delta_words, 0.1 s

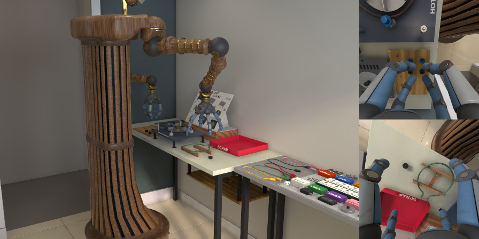R 165 609 2408, 0 100 0, -23 0 97, 195, tips 0 -109 179, 110 0 179, 0 110 179, -110 0 179. L -211 636 2919, 1 100 0, -23 0 -97, 32, tips 0 25 179, 25 0 179, 0 -26 179, -26 0 179. Base. Camera 789, 0 22 98, 100 0 0

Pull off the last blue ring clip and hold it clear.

R right 1 tipaway 0t500499500i500500500m500500500r500500500 L right 44 up 10 near 18 tipaway 0 open 1t500500500i500500500m500499500r500500500 B500500500
